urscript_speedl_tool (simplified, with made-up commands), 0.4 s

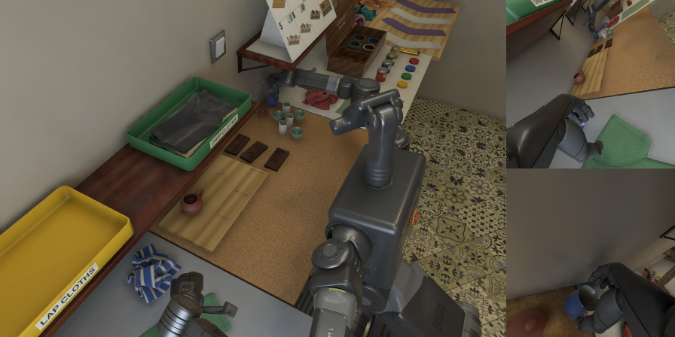R 88 973 1421, -6 97 22, -25 -23 94, 69, tips 15 5 124, 21 89 125, 4 89 125, -12 89 122, -27 90 109. L -144 923 425, -1 99 10, 8 10 -99, 46, tips 15 -16 124, 21 -77 125, 4 -78 125, -13 -78 122, -28 -80 109. Base. Camera 1047, 0 72 70, 100 0 0

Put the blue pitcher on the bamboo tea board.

right: speedl(in_tool([0.001, -0.005, 0.034, 0.09, 0.00, 0.00]), a=5)
right: rq_move(88)
right: set_thumb([-0.002, 0.006, 0.000])
right: set_index([0.000, -0.009, 0.000])
right: set_middle([-0.002, 0.001, 0.000])
right: set_ring([0.000, 0.000, 0.000])
right: set_little([-0.001, -0.004, 0.003])
left: speedl(in_tool([0.000, 0.000, 0.000, 0.00, 0.00, 0.00]), a=5)
left: rq_move(132)
left: set_thumb([0.000, 0.000, 0.000])
left: set_index([0.000, 0.000, 0.000])
left: set_middle([0.000, 0.000, 0.000])
left: set_ring([0.000, 0.000, 0.000])
left: set_little([0.000, 0.000, 0.000])
set_base([0.000, 0.000, 0.000])
